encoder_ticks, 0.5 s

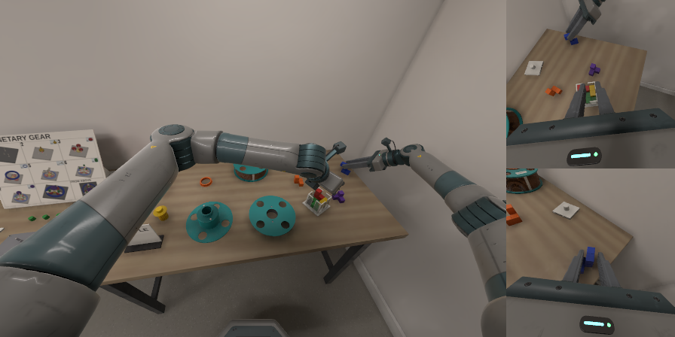R joints 61 50 -58 45 -63 58 -69, 810 -490 39, 55 54 -64, 70 -71 0, 34. L joints 86 -1 -93 101 -126 63 57, 559 -274 146, 37 -52 -77, -81 -59 1, 24. Torso joints 673. Base. Head 0 41. Camera 140 -3 606, 75 0 -66, 0 -100 0
2742,2611,1390,2564,1327,2705,1259,34,3032,2034,995,3194,613,2766,2692,24,673,0,0,2048,2049,2518

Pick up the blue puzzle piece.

2740,2614,1389,2572,1325,2697,1269,11,3032,2034,995,3194,612,2767,2692,65,673,0,0,2048,2048,2518
